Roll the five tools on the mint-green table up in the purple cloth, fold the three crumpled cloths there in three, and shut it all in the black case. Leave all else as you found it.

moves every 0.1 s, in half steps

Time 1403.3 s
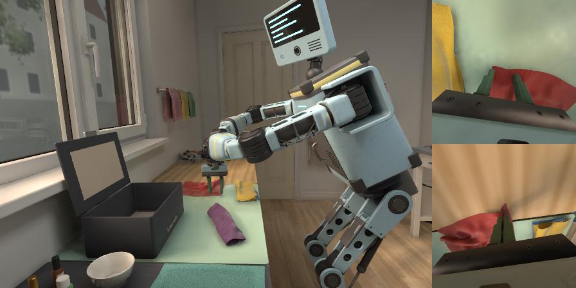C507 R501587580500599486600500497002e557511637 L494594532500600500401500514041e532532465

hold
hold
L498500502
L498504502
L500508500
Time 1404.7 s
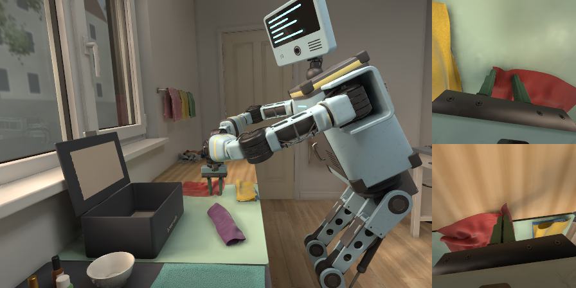C507 R501587580500599486600500497002e557511637 L494595532500600500401500514035e532532465

L502508500500500498496
hold
hold
hold
L502506498500500500495
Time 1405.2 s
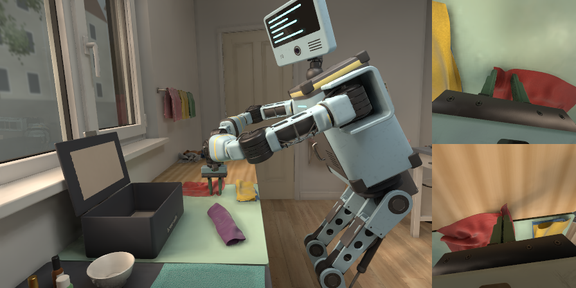C507 R501587580499599486600500497002e557511637 L494595532500600500401500514031e532532465

hold
L502508498
hold
L502508500500500498495
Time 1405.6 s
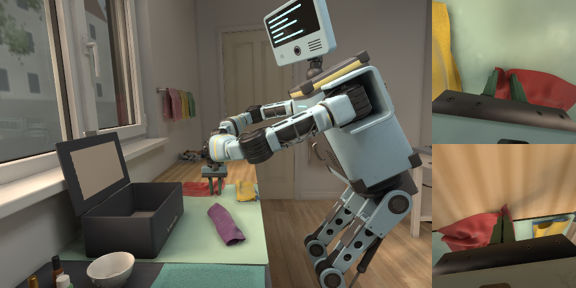C507 R501587580499599486600500497002e557511637 L494595532499600500401499514021e532532465

hold
hold
hold
L502508498498500498496
hold
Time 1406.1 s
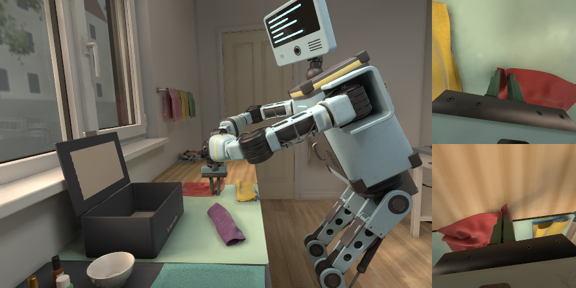C507 R501587580499599486600500497002e557511637 L494595532500600500401500514017e532532465

hold
hold
L502508498500500500495
hold
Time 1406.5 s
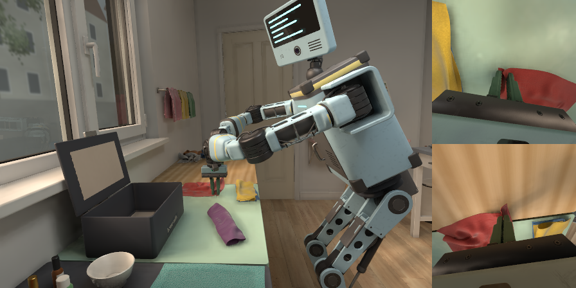C507 R501587580500599486600500497002e557511637 L494595532500600500401500514013e532532465

hold
hold
L502508500500498498497
L502508500500498498505
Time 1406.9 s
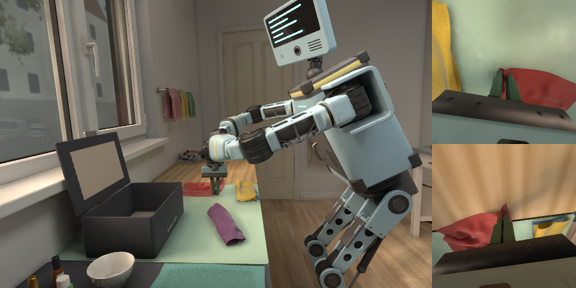C507 R501587580499599486600500497002e557511637 L494595532500600500401500514010e532532465

L502510498500500498509
L502508498
L502508498500500498497
hold
hold
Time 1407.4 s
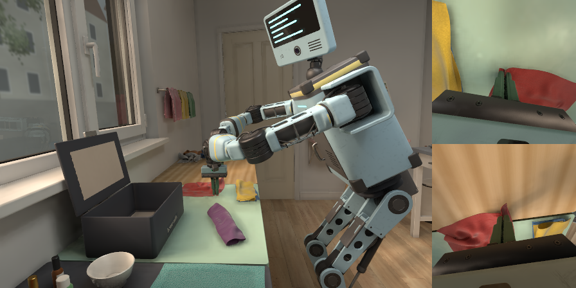C507 R501587580500599486600500497002e557511637 L494595532500600500401500514003e532532465

L502508498500500500504
L502508500500500500495
hold
L502510498
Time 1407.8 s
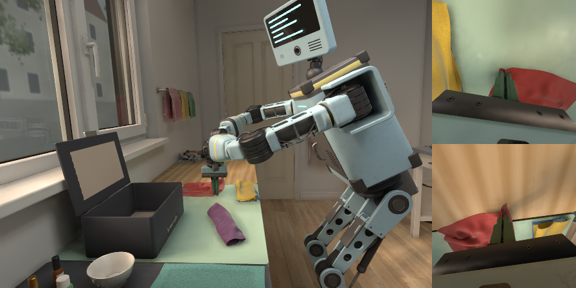C507 R501587580499599486600500497002e557511637 L494595532500600500401500514003e532532465

hold
L502508498
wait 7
R498496500 L502496498
R498488498 L502484498
R498480496 L498464496500498498500
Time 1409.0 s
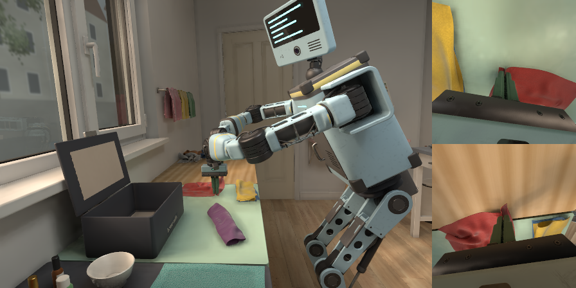C507 R501586580499599486600500497002e557510637 L494593532500600500401500513003e532532465

R498474494 L498448494
R498466494 L500442492500496500500
R500458490 L502440492
R500452490 L502440490502498500500
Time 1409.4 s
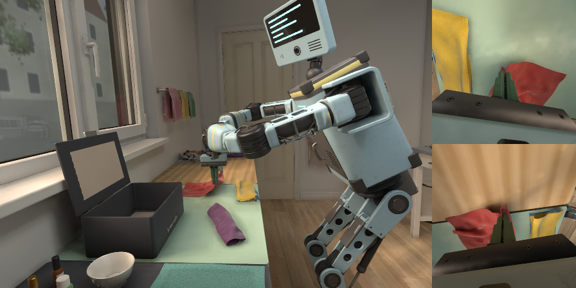C507 R500578578499599486600500497002e556507637 L494580530500600500401500511003e530527462

R500448488502502498500 L504438488502498498500
R499442486e496466496 L505440484502496498500
R501440484e498464498 L505440484
R503438484e498468496 L507440482502498500500e495470474
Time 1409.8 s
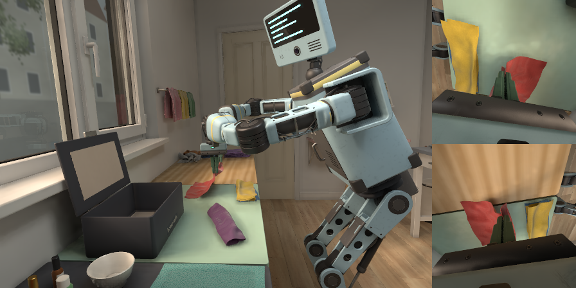C507 R501565575500599487600500496002e555501636 L495567527501600502400501509003e529522457

R503436484e496470492 L509440482502498500500
R501436484e498468494 L509442480502498500500
R503438482502500500500 L511446480502498498500
R503440482 L511444480502498500500e499472472
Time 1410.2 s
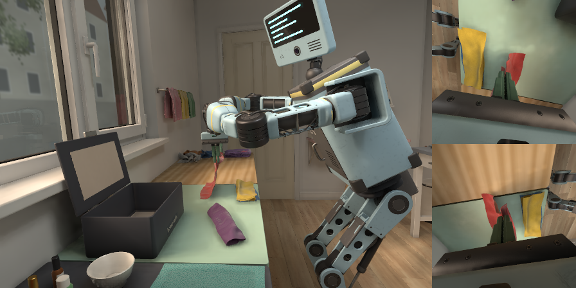C507 R501551572500599488600500496002e555494635 L497555523501600504400501508003e528517452

R505442482 L513446479502498500500e497456472
R509446482 L515448479502498500500e499456470
R513450481502500500500 L519450479502498498500e501458472
R517452481 L523450479502498498500e505458466
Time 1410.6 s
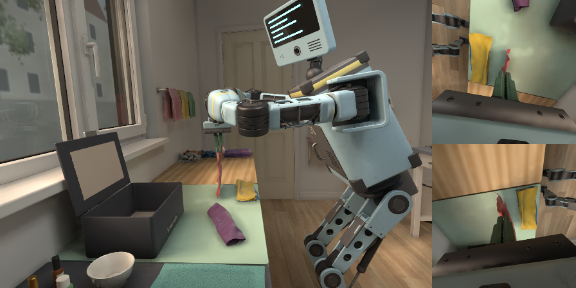C507 R503541568500599488600500496002e554488633 L500545519501600505400501506003e528508446

R525454481502500500500 L529452479502498500500e505466470
R531454479502500500500 L535454479502498500500e507470470
R535454479 L537456477502498500500e511460462
R533460479502500498500 L535462477502498498500e511464466
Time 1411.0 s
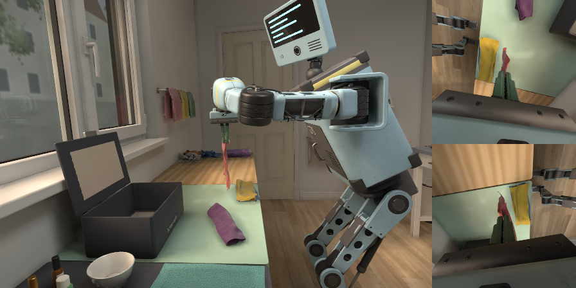C507 R511530563499599490600500496002e555482632 L508533513500600507400500505003e529499438

R531468483 L533468481502498498500
R523476485502500500500 L524476487
R514484491 L516484491
hold
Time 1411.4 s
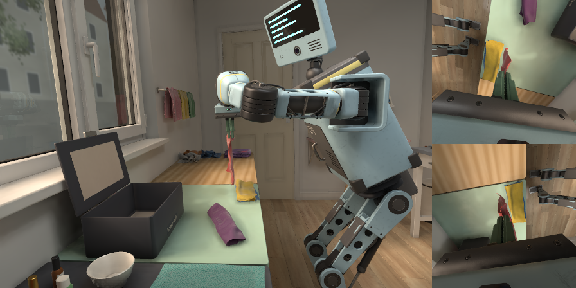C507 R515525561500600491600500496002e555479631 L513529511501600508400501504003e531496434

R502498500
L500500500
hold
hold
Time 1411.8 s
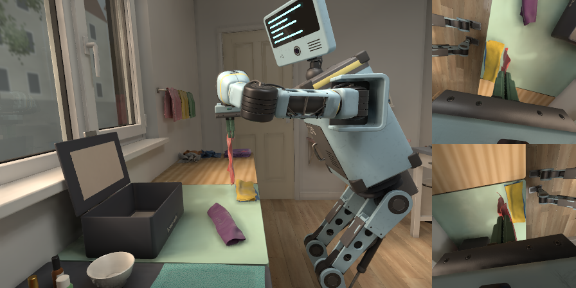C507 R515525561500600491600500496002e555479631 L513529511501600508400501504003e531496434

hold
hold
hold
hold
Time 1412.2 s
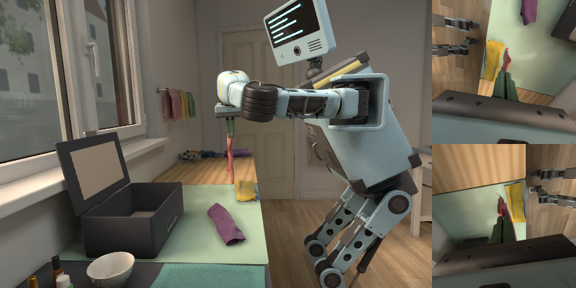C507 R515525561500600491600500496002e555479631 L513529511501600508400501504003e531496434

hold
hold
hold
hold
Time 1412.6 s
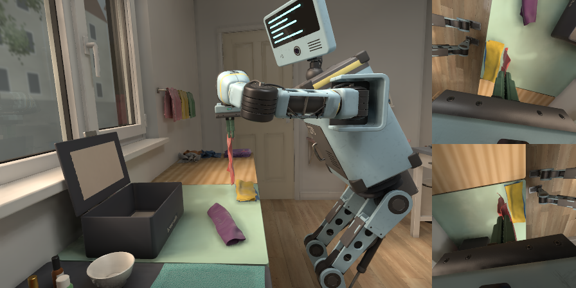C507 R515525561500600491600500496002e555479631 L513529511501600508400501504003e531496434

hold
hold
hold
R506504500 L506502500
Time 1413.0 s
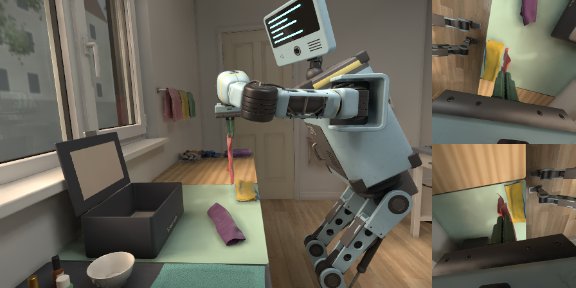C507 R515525561500600491600500496002e555479631 L513529511501600508400501504003e531496434

R512506500 L512504500
R518510501500498500500 L520508497502498502500
R524514501 L524512497
R524520499 L524516497
